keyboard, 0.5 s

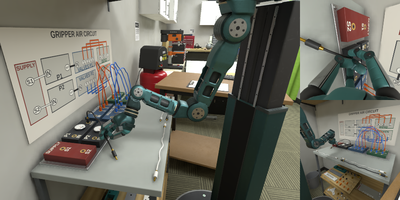R -201 426 650, -79 61 -7, -50 -57 65, 14, tips 0 29 107, 2 1 148, -12 7 151. Base. Camera 1350, 0 36 93, 100 0 0

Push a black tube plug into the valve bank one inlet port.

> z16 thumb 0 0 -1 index 5 4 1 middle -1 1 0
